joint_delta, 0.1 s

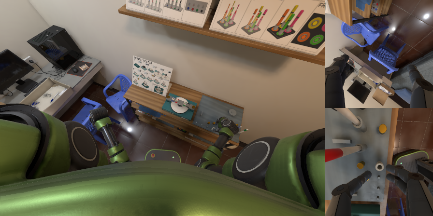R joints 39 -9 95 22 -50 145, 396 -433 81, 0 0 -100, -98 22 0, 32, tips 0 -25 146, 12 24 147, -12 24 147. L joints 35 -17 124 -26 -106 -32, 327 461 224, 42 39 -82, -90 5 -44, 126, tips 0 75 145, 12 -74 147, -12 -74 147. Torso joints 825. Base. Camera 94 5 990, 44 4 -90, 8 -100 0

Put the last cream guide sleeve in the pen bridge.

R498507454507538490494t500504500i500496500m500497500 Li500500500m500500500 B500500500
